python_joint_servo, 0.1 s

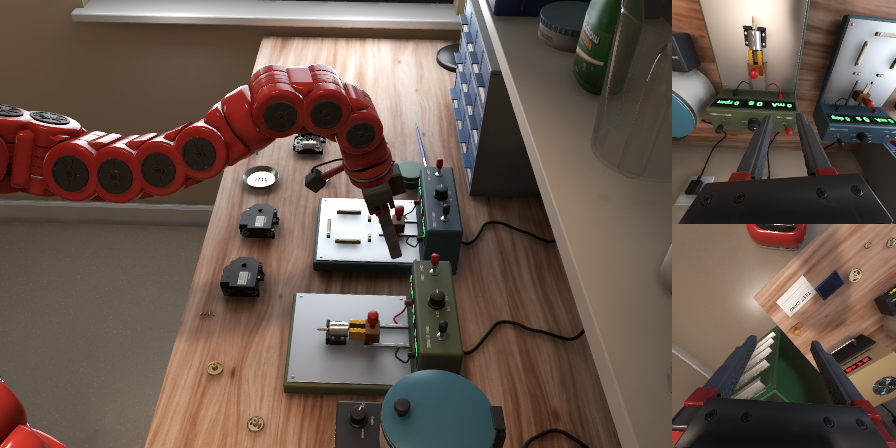R joints -26 35 0 1 0 -36 26, 664 104 289, 0 0 -100, 0 100 0, 80. L joints 102 21 -31 12 -26 -35 -3, 412 705 190, 16 22 -96, -82 57 -1, 35. Torso joints 724. Camera 912 121 879, -56 52 -65, 68 74 0
right.servo_j([-0.453, 0.615, -0.002, 0.013, 0.002, -0.632, 0.458])
right.gripper.move(0.080)
left.servo_j([1.778, 0.372, -0.540, 0.212, -0.455, -0.619, -0.045])
left.gripper.move(0.035)
torso.move(0.724)

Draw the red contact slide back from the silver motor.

right.servo_j([-0.456, 0.611, 0.000, 0.019, 0.001, -0.637, 0.457])
left.servo_j([1.746, 0.325, -0.571, 0.233, -0.613, -0.620, -0.082])
